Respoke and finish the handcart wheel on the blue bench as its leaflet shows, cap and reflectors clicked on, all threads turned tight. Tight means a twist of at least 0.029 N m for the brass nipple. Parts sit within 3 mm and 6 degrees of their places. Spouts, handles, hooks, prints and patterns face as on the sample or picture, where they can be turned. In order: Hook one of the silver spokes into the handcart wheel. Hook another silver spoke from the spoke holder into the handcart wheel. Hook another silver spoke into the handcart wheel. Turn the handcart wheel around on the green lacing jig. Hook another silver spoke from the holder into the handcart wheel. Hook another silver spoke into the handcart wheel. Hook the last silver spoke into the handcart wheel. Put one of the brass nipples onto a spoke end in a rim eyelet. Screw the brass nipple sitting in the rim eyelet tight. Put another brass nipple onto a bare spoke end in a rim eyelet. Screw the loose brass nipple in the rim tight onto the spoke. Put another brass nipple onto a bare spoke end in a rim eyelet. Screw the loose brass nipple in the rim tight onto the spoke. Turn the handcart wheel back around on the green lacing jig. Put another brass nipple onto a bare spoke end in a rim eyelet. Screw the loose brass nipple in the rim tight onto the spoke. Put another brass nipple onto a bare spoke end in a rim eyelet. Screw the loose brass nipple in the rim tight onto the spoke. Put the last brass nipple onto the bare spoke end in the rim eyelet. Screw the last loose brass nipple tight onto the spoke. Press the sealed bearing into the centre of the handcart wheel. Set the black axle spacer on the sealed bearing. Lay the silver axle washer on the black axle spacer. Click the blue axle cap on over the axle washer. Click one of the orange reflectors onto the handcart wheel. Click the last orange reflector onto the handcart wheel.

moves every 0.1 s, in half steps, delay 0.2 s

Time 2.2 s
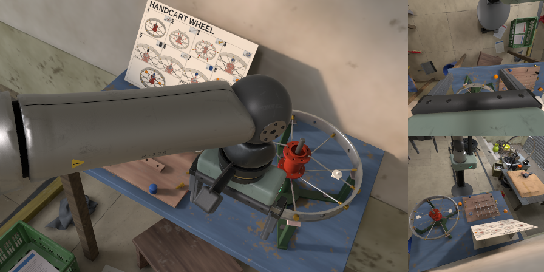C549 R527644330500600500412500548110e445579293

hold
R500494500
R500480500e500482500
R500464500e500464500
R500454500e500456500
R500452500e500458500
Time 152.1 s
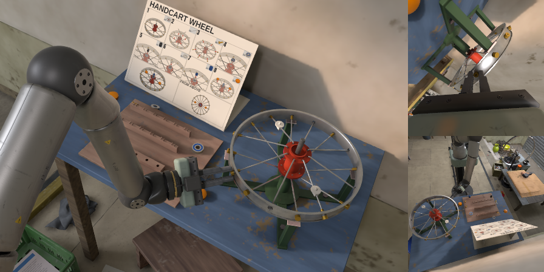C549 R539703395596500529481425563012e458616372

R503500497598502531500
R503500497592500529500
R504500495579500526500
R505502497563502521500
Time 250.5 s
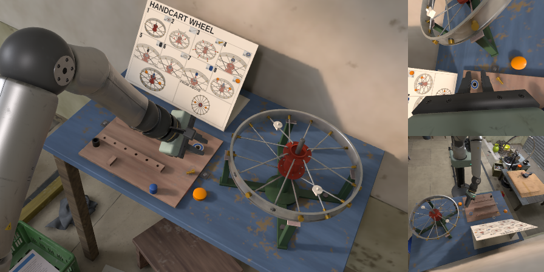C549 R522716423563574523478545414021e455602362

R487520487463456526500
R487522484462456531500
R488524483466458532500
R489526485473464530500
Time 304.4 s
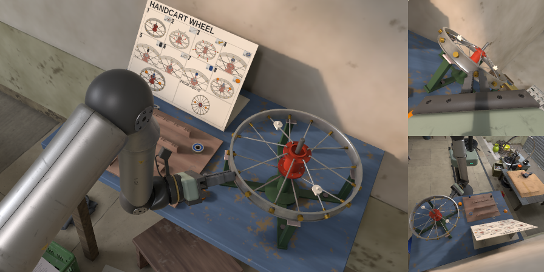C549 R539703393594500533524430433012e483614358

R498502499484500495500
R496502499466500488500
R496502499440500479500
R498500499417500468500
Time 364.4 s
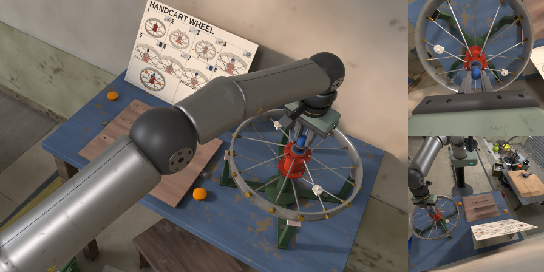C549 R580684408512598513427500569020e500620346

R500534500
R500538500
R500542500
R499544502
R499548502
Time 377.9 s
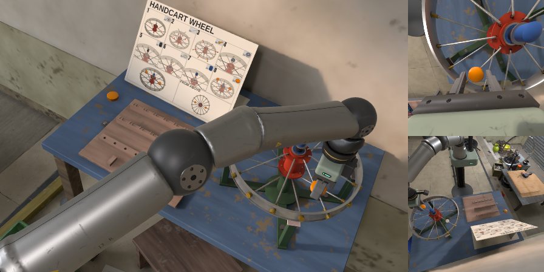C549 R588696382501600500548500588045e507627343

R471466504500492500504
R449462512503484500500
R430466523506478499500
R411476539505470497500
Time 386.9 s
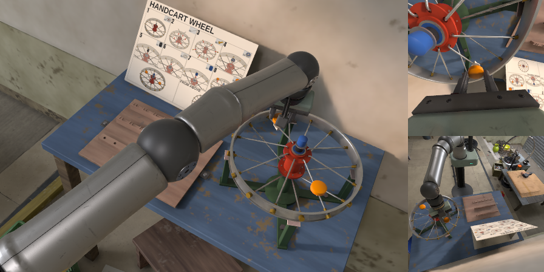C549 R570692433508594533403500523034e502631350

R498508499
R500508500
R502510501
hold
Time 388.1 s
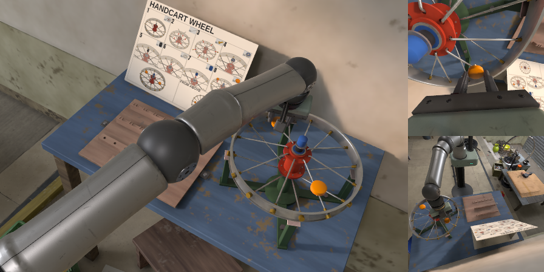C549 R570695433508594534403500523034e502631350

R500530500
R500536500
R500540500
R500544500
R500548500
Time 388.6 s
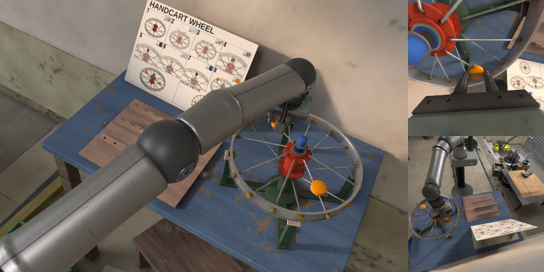C549 R570695433508594534403500523034e502631350

R500552500
hold
R503504503499500502500
R502504501
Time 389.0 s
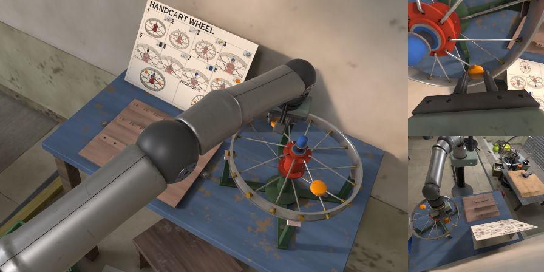C549 R570695433509593535403501523034e502630350

hold
hold
hold
hold
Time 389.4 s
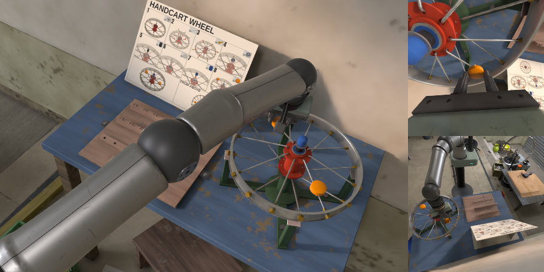C549 R571695433508594534403500523034e502630350

R497506500497500500511
hold
R497504500499500502500
hold
hold
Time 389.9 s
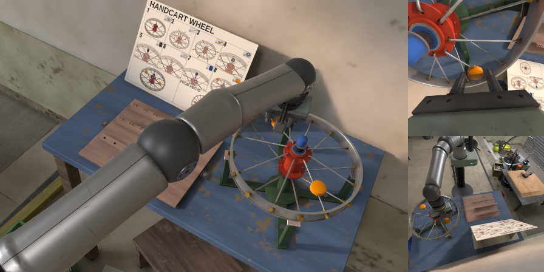C549 R570696434508594533403500523045e502631350

hold
R500494500
R501484498
R499468492497500500500
R494452482496500502514
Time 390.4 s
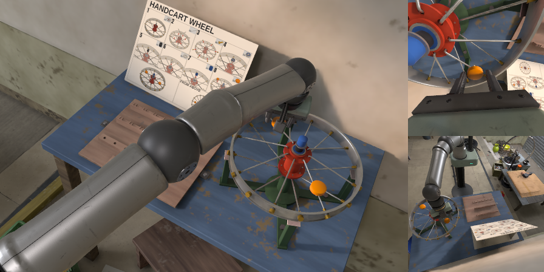C549 R570696433508594533403500523045e502631350

R487432469493500502500
R484418453490500502500
R478414438485500503500
R476418426482500503500
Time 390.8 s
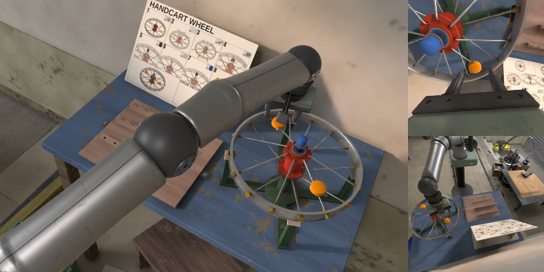C549 R569685429507595530403500523059e500623348

R473420419481500505500
R472424415481500505500
R471432412481500505500
R468440409479500506500
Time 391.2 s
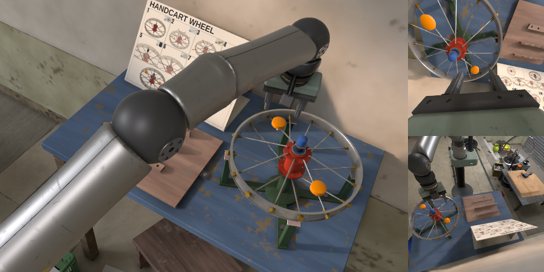C549 R563666414504598519403500523059e495606341

R472458418481500505500
R477474430483498504500
R482490449489500504500
R490500468493500502500
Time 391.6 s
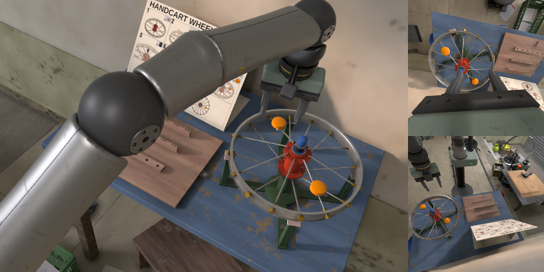C549 R557653395501600505403500523059e488593333

R496502486
hold
hold
hold
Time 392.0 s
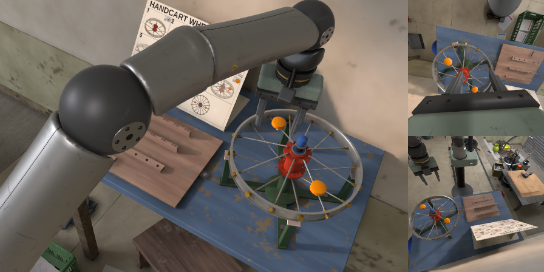C549 R554652387499600499403500523059e485588329

hold
hold
hold
hold
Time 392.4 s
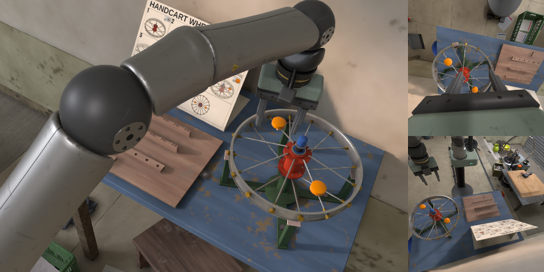C549 R554652387499600499403500523059e485589329

hold
hold
hold
hold
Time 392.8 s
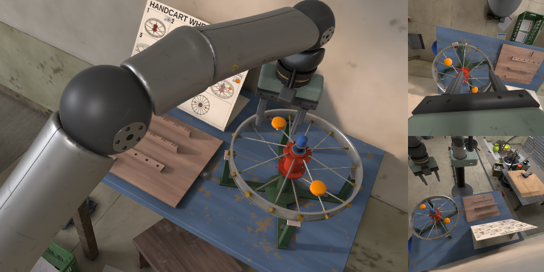C549 R554652387499600499403500523059e485589329

done
